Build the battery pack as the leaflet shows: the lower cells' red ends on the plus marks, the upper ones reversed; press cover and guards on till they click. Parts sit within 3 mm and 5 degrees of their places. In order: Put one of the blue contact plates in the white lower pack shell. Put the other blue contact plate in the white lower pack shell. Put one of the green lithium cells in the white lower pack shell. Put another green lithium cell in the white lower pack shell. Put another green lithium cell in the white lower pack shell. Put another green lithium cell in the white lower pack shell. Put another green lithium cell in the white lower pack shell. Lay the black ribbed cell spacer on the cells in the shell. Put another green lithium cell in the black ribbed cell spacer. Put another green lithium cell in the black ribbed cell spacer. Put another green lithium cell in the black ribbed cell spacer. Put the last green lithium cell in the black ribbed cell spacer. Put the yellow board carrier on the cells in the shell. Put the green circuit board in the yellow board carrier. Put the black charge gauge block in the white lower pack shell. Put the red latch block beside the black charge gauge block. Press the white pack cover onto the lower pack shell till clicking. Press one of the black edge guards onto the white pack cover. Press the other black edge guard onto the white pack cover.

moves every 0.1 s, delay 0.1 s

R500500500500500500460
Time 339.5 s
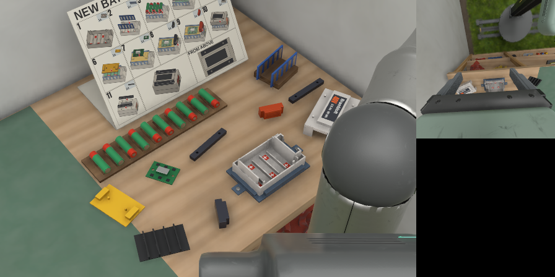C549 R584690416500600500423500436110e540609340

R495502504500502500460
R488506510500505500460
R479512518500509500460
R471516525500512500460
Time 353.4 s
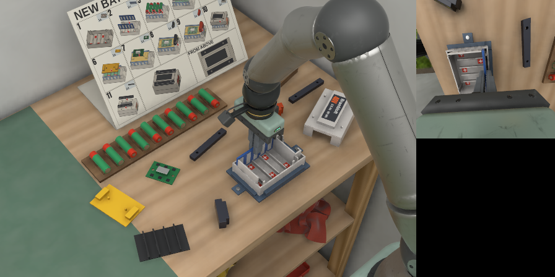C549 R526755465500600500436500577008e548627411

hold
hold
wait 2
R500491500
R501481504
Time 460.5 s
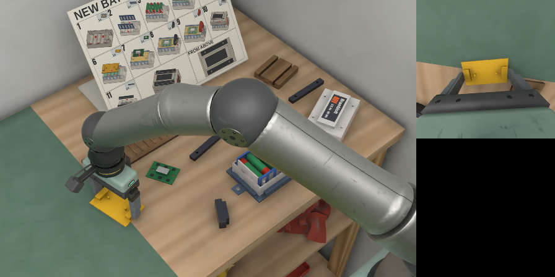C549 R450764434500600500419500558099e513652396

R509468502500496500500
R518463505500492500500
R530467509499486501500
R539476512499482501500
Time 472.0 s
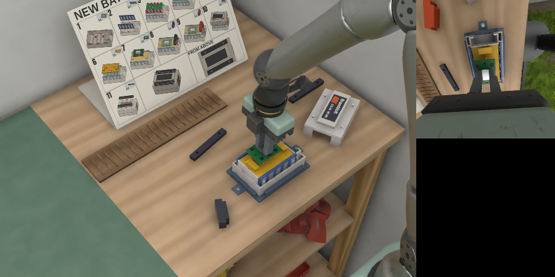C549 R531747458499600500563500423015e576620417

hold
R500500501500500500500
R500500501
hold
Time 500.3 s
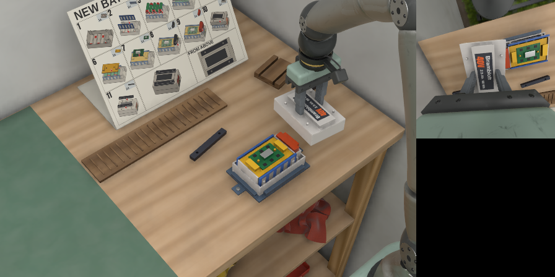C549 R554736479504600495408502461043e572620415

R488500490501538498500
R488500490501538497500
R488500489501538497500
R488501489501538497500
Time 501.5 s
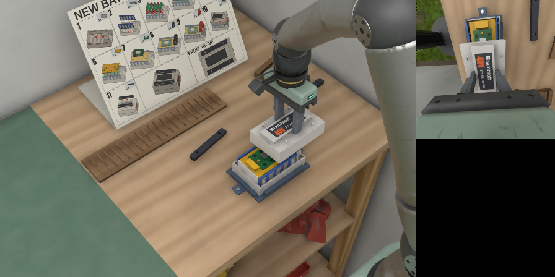C549 R543739469506600493436509577043e561620409

hold
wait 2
R493500495
R486500489
R482500485
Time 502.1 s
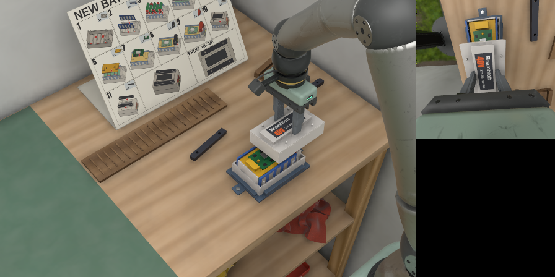C549 R541739468506600493436509576043e560620408

R482500484500501500500
R484503486
R488506489
R494504495
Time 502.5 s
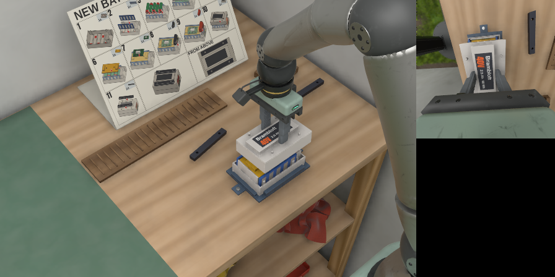C549 R534740461506600494437509577043e557619405

R498501499
hold
R500500500
hold
R500502500
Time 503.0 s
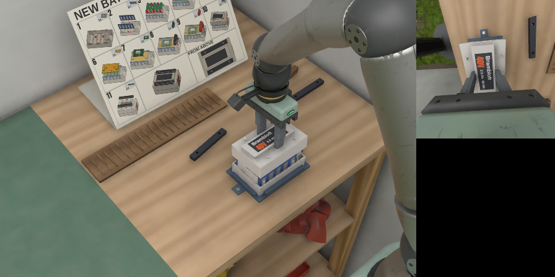C549 R533741460506600493437509577043e557620405

R500504500
R501503499
R502501498
hold
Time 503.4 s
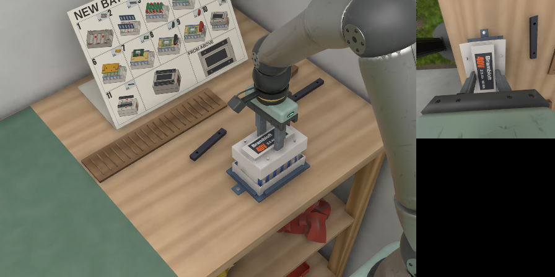C549 R533742460506600493437509577043e557620405

R501501499501500501500
hold
R500500499501500501500
R500501500
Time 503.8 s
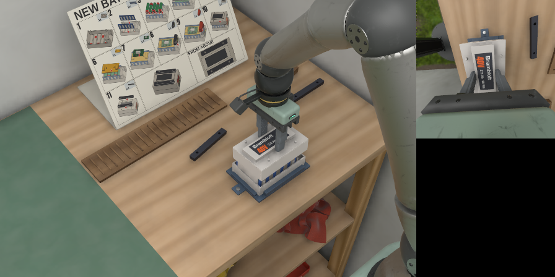C549 R533742460504600495436507577043e557619405

R500501500501500500500
R500501500501500501500
R500500500501500501500
R501502500
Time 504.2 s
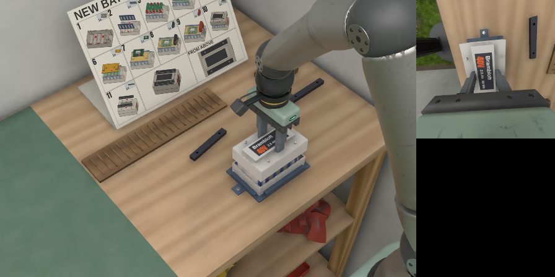C549 R533743460503600496436505577043e558619405

R500503501
R500504501
R500504501
R500504501
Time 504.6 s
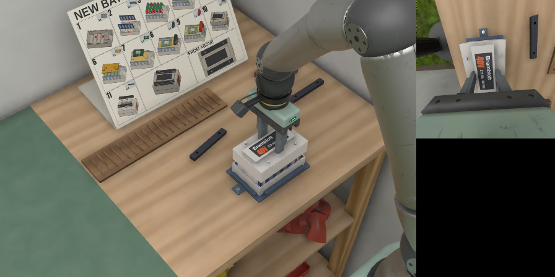C549 R533744460503600496436505577043e557620406

R500504500
R500504500
R500503499
R501502499
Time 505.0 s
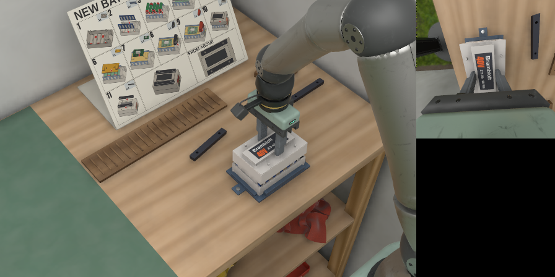C549 R533746460503600496436505577043e556621407

R501501498501500501500
R501501499
R501501499501500500500
R500501499501500500500
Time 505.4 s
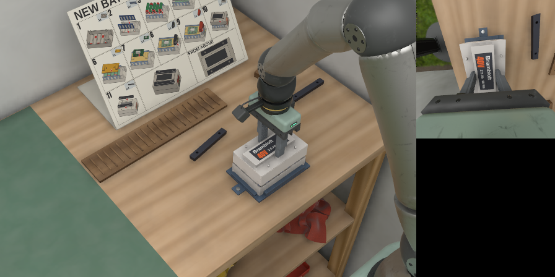C549 R534747460502600498436503577043e557620406

hold
R500501500500500501500
R500503500
R500504500501500501500
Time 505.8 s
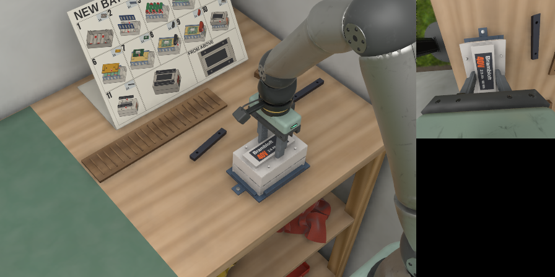C549 R534748460501600499436501577043e557620406

R500504500
hold
R500500500
hold
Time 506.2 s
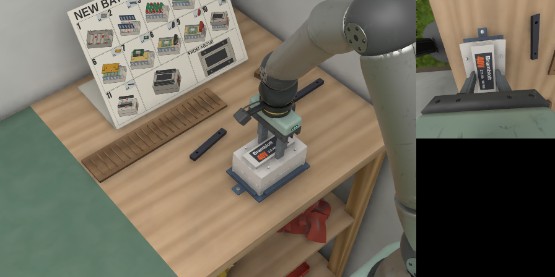C549 R534748460500600500436500577043e557620406

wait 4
R500503500
R500506500
R500508500
R500511500
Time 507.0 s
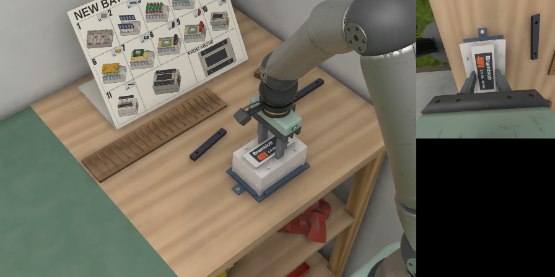C549 R534748460500600500436500577043e557620406

hold
hold
R500507500
R500504500
R500501500
